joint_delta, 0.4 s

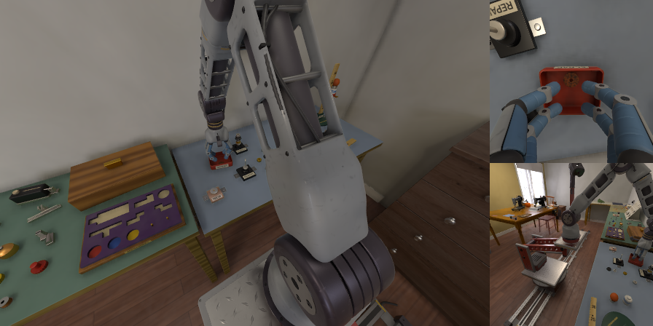R joints 4 36 108 0 36 -80, 840 -37 47, 0 0 -100, 24 97 0, 30, tips 18 -23 147, 18 23 147, -18 23 147, -18 -23 147. Torso joints 335. Base. Head -31 45. Camera 306 149 549, 61 -36 -71, -51 -86 0

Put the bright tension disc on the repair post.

R492449514500536484509t500496500i500505500m500505500r500495500 B500500500 E500499
